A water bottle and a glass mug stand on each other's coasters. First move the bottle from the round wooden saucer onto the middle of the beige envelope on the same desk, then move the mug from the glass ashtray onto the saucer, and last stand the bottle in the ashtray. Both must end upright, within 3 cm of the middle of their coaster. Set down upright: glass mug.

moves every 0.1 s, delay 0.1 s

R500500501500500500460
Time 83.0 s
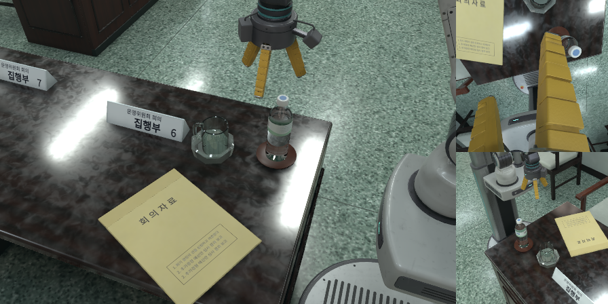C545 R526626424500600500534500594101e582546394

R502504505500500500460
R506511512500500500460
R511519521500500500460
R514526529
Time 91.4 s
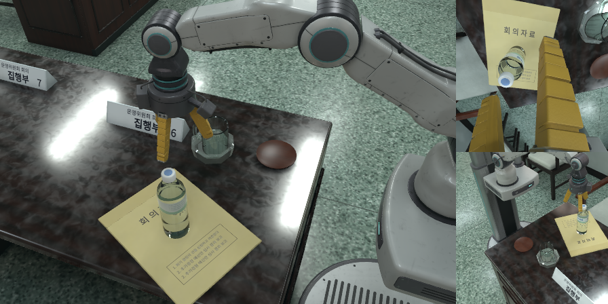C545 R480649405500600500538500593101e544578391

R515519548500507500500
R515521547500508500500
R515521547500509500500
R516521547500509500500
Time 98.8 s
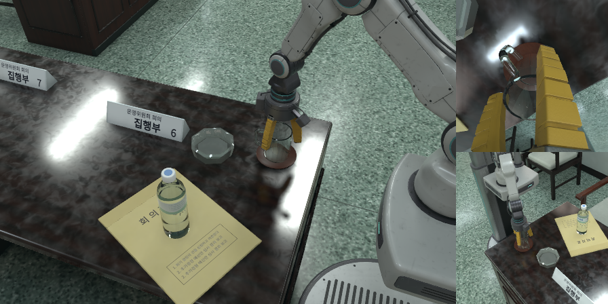C545 R539694451500600500567500574086e564576426

hold
R500497500500500500505
R500489500
R500477499500500500468
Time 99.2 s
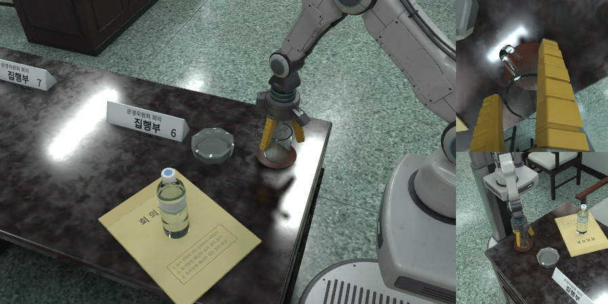C545 R539691451500600500567500574092e565575425

R497464497
R493456493
R489454488500500500500
R483456484
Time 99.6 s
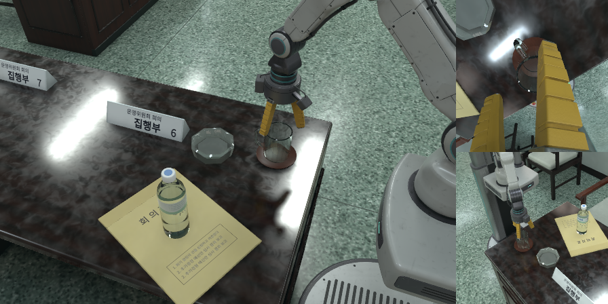C545 R536674448500600500567500574082e569564418

R477462478
R472469472500500500500
R467478468
R465485466
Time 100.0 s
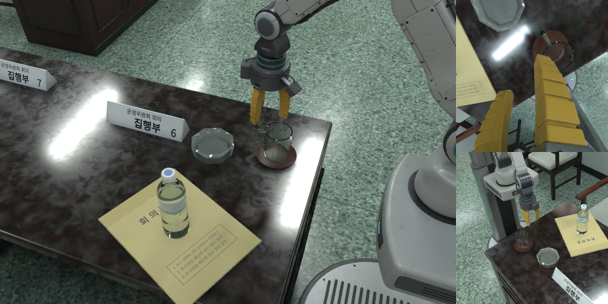C545 R524660436500600500567500574060e568558407

R464488466500500501500
R464489466
R464490465
R464490465500500501500
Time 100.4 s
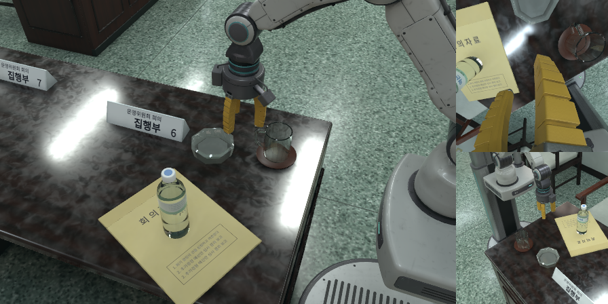C545 R508654420499600500567500574060e561560398

R464489465
R464489465
R464490465500500501500
R464490466
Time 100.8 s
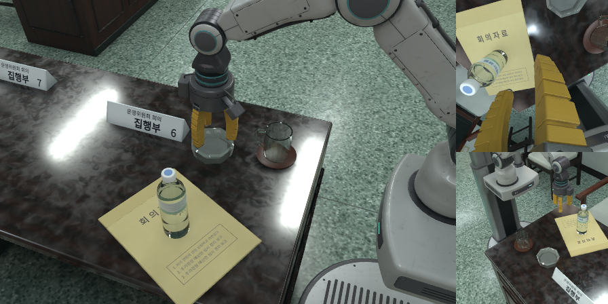C545 R492650404498600501567501574060e554565390

R465491466500500501500
R468495469
R473500474500500501500
R480505480
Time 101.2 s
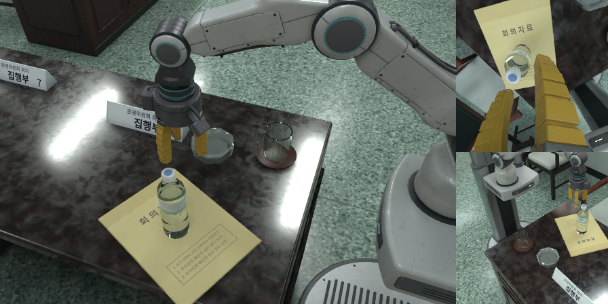C545 R478648390498600500567501574060e545575383

R488509489
R494509496
R498505499500500501500
hold
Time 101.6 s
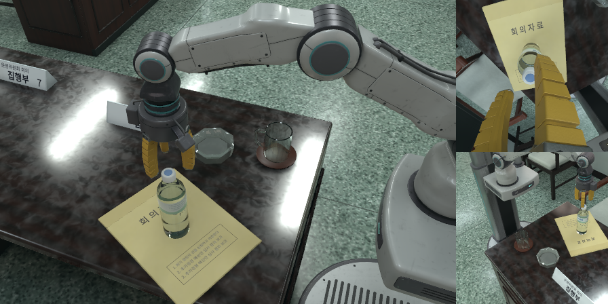C545 R474651387497600500567502574060e542580382

R501499501
hold
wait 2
R502499502
hold
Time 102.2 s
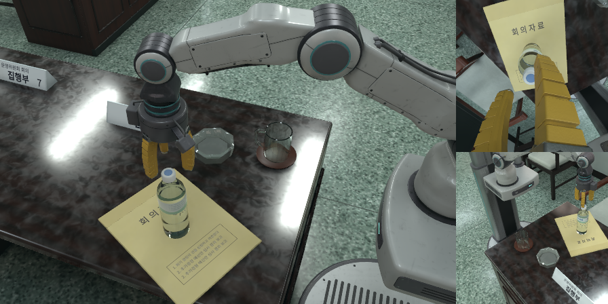C545 R474651387497600500567502574060e542579382

hold
hold
R500507501500500500479
R499514501
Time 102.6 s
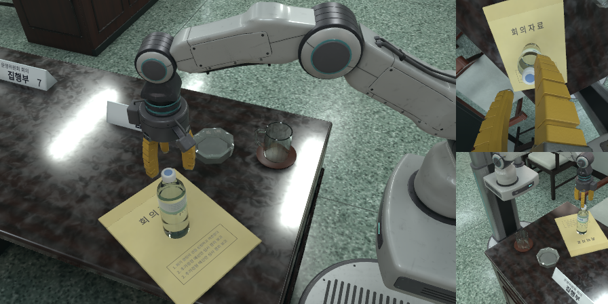C545 R474652387497600500567502574060e542579382

R499519500
R499520500
R499516500
R500510501
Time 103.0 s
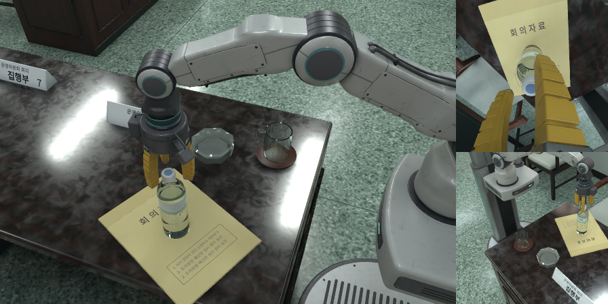C545 R474660387497600500567502574060e540583382

R501505501
R501501501
hold
R500499501500500500467
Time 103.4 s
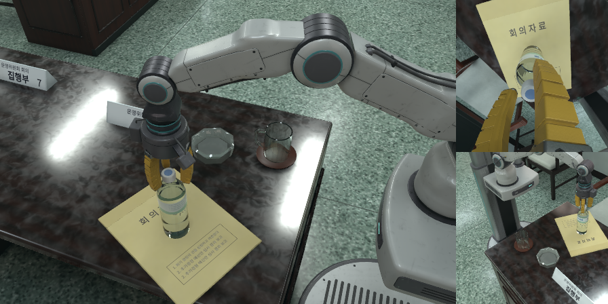C545 R474661387497600500567502574041e540583382

hold
hold
hold
hold
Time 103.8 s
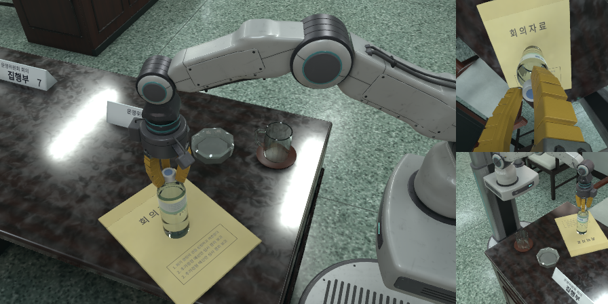C545 R473661387497600500567502574028e540584382

hold
R502499501
R502495501
R501488501500500500492
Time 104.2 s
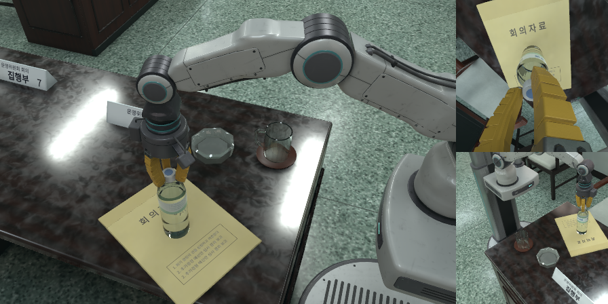C545 R474661387497600500567502574027e540583382

R500479501500500501500
R500474500500500501504
R501474500
R501479501
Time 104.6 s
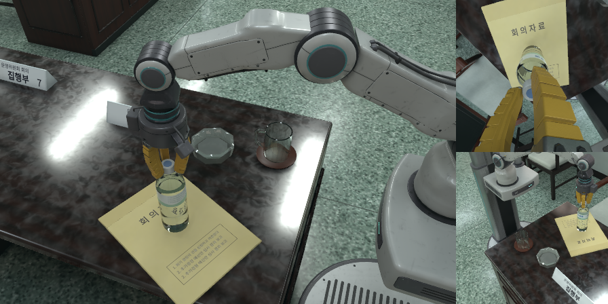C545 R474652387497600500567502574027e541580382

R501488501
hold
hold
hold
R501498501
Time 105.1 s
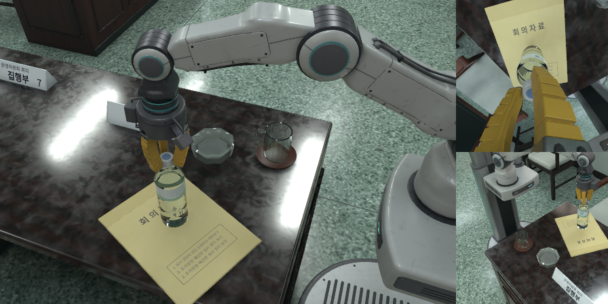C545 R473649387497600500567502574027e542580382

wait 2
R504498510500502500500
R507497521500504500500
R510497534500507500500
R513497542500509500500
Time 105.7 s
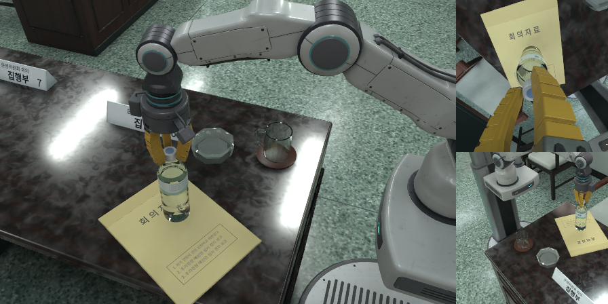C545 R476649395497600501571502570027e543578386

R515498548500510500500
R516497550500510500500
R515497551500510500500
R515497551500511501500
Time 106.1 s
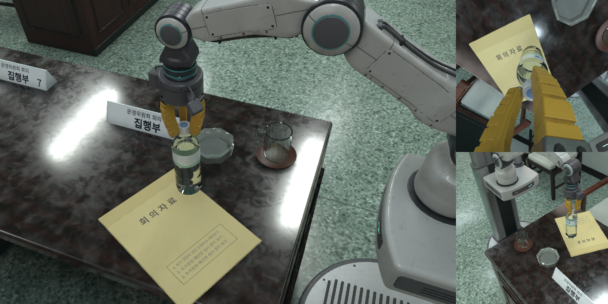C545 R482649417497600501581502558027e546577397

R515498550500511501500
R516497550500510500500
R515498549500510500500
R514498547500510500500
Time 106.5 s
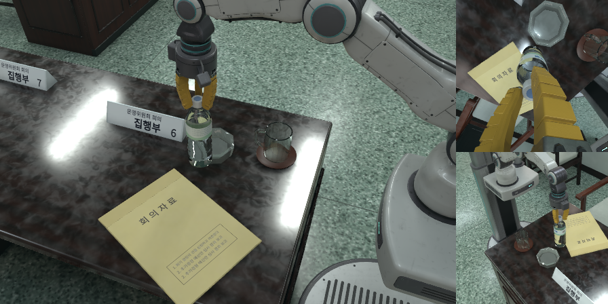C545 R488649439497600501590502544027e549580409

R513499542500509500500
R512502536500507500500
R509509527500505500500
R506515518500503501500
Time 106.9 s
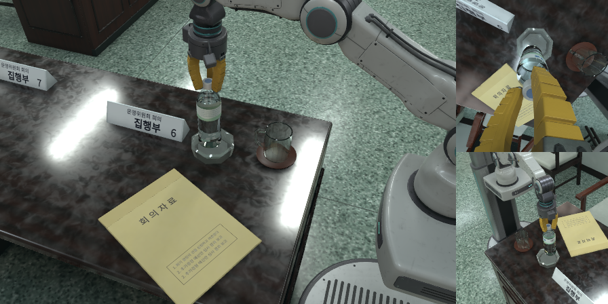C545 R493651455498600501594502534027e550587418

R503518509501502501500
R501517502
R501512499500500500500
R501507499
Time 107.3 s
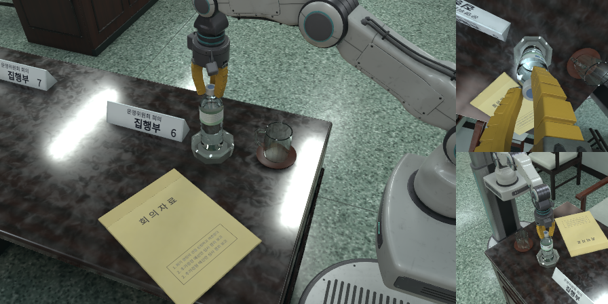C545 R493659457497600502595502532027e550589419

R501502500
R501500500
hold
hold
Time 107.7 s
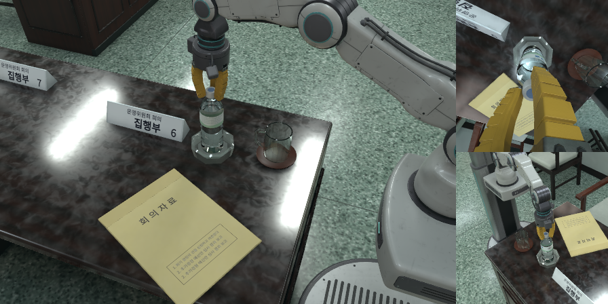C545 R493660457497600502595502532027e550589419

R501498500
hold
hold
hold
R500500500500500500513
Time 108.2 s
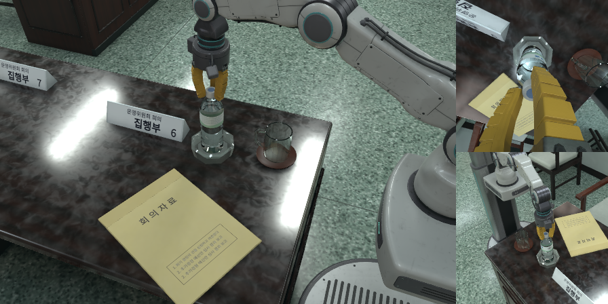C545 R493660457497600502595502532027e550589419

hold
hold
hold
hold
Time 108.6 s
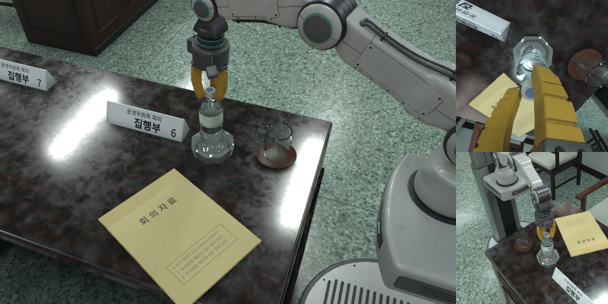C545 R493660457497600502595502532038e550589419

hold
R501496500500500500540
R501489500500500500540
R502479499500500500535
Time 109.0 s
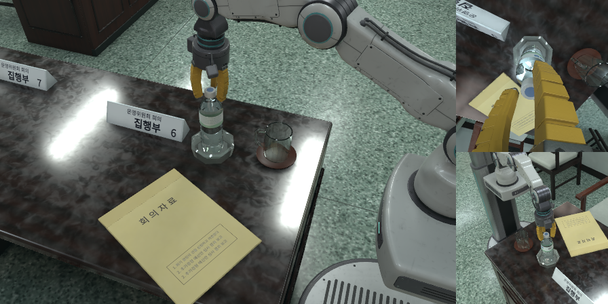C545 R493658457497600502595502532053e550589419

R504469498
R509464495
R519465488
R526470483
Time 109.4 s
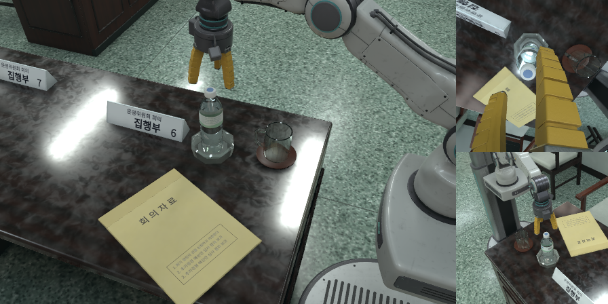C545 R498644454497600502595502532081e555578416

R527477482
R524484484
R518489488
R512493493
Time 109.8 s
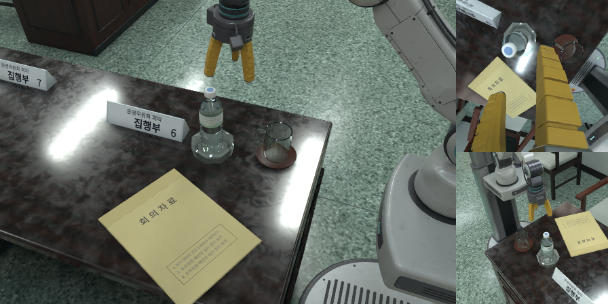C545 R508636447497600502595502532081e564563410

R505496497
hold
R500500500
hold
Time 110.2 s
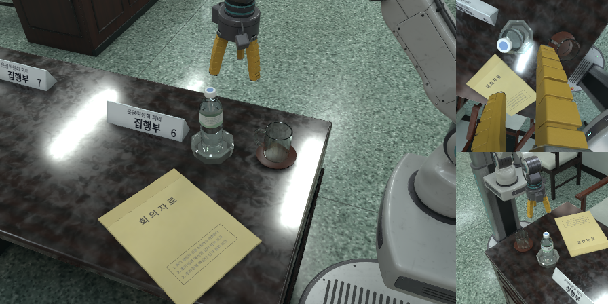C545 R509635446497600502595502532081e565562409

hold
hold
hold
R500500500
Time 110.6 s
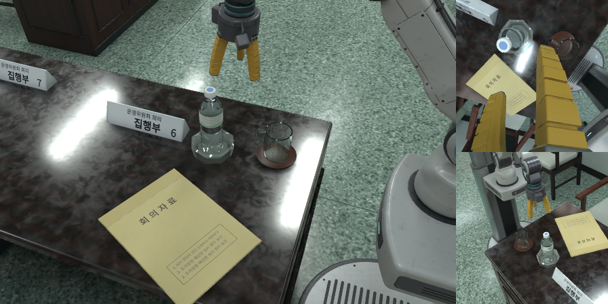C545 R509635446497600502595502532081e565562409

hold
hold
R500500500
hold
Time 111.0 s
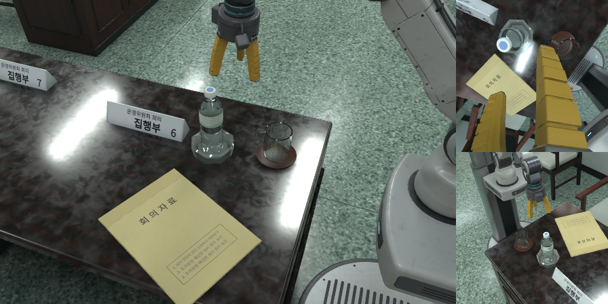C545 R509635446497600502595502532081e565562409

done
